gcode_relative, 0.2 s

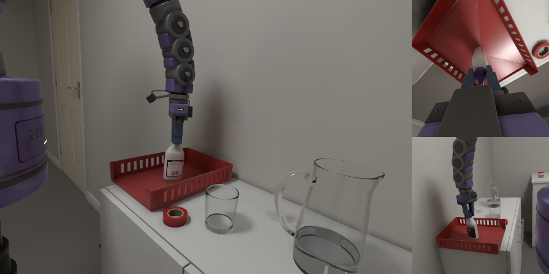R 524 114 950, 0 0 -100, 0 -100 0, 29. Camera 400 -610 1134, 29 93 -23, 96 -28 8

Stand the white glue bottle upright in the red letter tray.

G91 G1 X0.0 Y-0.2 Z-1.0 A0.0 B0.0 C0.0 S51.5
